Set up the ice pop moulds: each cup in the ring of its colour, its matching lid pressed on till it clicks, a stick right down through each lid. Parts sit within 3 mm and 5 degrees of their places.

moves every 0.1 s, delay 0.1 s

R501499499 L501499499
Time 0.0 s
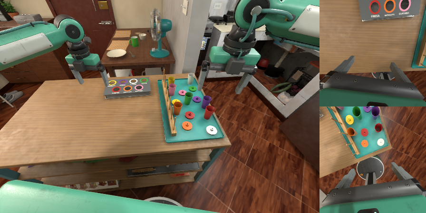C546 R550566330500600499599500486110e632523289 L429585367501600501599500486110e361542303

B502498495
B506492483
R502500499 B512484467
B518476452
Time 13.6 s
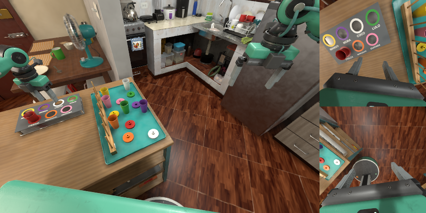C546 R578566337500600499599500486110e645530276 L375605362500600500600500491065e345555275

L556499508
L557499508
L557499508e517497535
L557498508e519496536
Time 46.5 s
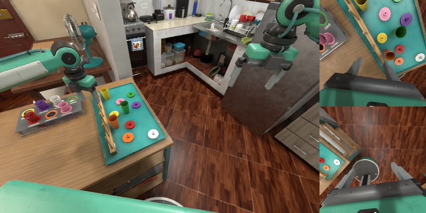C546 R578565337500600499599500486110e645530276 L427600354500600501596500471065e356551297

L539529488500510500500
L526541490499507499500
L514539494500504499500
L506530497
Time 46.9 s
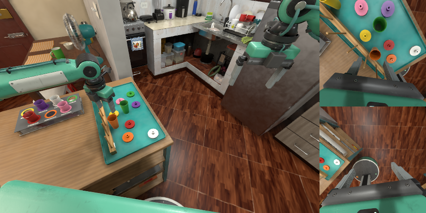C546 R578565337500600499599500486110e645530276 L442614349500600500591500458065e360556304

L501516499
L500505499
hold
hold
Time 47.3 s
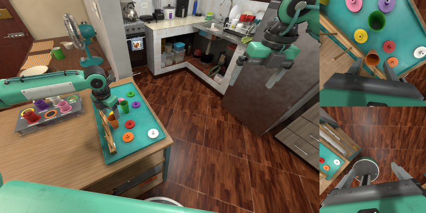C546 R578565336500600499599500486110e645530276 L443620349500600501590500457065e361557304

hold
hold
hold
L499499499
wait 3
L500507499
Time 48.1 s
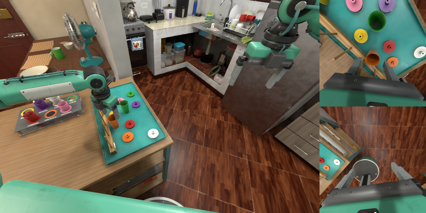C546 R578565337500600499599500486110e645530276 L443620349500600501590500457065e361557304

L500514498
L499517498
L499515499
L500509499
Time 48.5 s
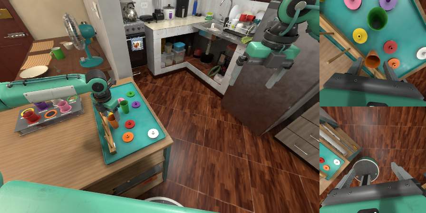C546 R578565337500600499599500486110e645530276 L442625349500600501590500457065e361559304

hold
L500500499
L500500499500500500460
L500499499500500500460
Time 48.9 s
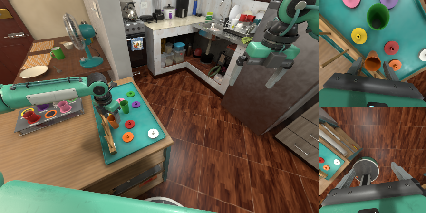C546 R578565337500600499599500486110e645530276 L442627349500600501590500457064e361560304

L500498499500500500460
L500499499500500500490
L500499499500500500490
L500499499500500500490
hold
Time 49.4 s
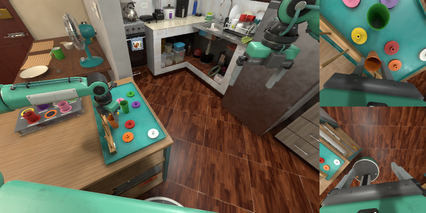C546 R578565337500600499599500486110e645530276 L442627349500600500590500457046e361560304

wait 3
L500487499
L500473499e502488502
L500458499
L501449499
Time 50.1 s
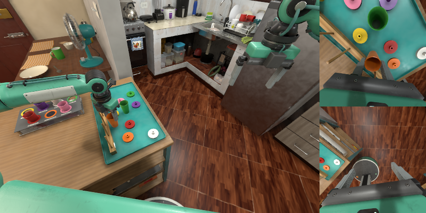C546 R578566336500600499599500486110e645530276 L442621349500600500590500457046e360557303

L500444499
L497443499
L488446500499501500500e498480495
L478452502500502500500
